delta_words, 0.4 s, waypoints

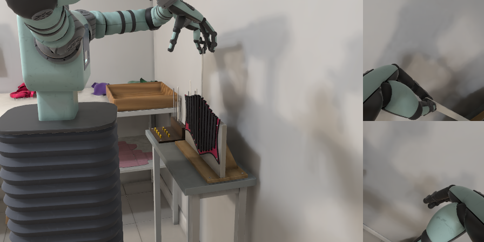R 24 98 927, 0 100 0, 99 0 14, 81, tips 13 -10 103, 18 89 104, 3 90 105. L 77 157 1373, 8 100 4, -92 9 -39, 0, tips 13 -32 104, 14 -43 105, 5 -37 55. Base. Camera 581, 0 29 96, 100 0 0

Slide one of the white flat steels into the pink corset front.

R right 0 tipaway 0t500500500 L left 1 down 90 away 1 tipaway 0t501493498i501506498m500500500 B500500500
